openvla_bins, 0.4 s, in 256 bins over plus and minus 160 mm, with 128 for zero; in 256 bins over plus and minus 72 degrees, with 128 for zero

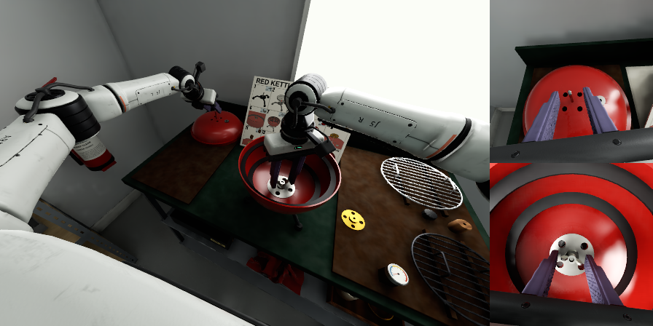R 112 54 487, 0 70 72, -97 17 -17, 48. L -143 -249 757, 20 3 98, 95 22 -20, 43. Base. Camera 500, 0 -70 -72

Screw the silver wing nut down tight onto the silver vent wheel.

128 128 128 128 128 128 60 128 128 128 128 128 128 85 128 128 128
